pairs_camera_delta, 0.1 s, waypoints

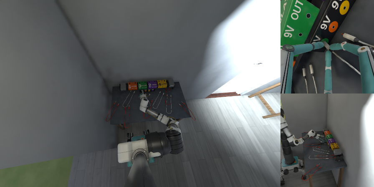R 30 -10 1312, -6 -38 93, 5 92 38, 15, tips 0 -17 200, 9 8 197, -8 8 197. Base. Camera 1188, 0 -47 -88

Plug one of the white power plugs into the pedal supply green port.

position x=+10 y=+17 z=-30 rotation rx=+0.8 ry=-0.2 rz=-0.5 grip=-1 thumb thumb_x=+0 thumb_y=+0 thumb_z=+0 index index_x=+1 index_y=-1 index_z=+1 middle middle_x=-1 middle_y=-1 middle_z=+1 | base forward=+0 left=+0 turn_left=+0.0
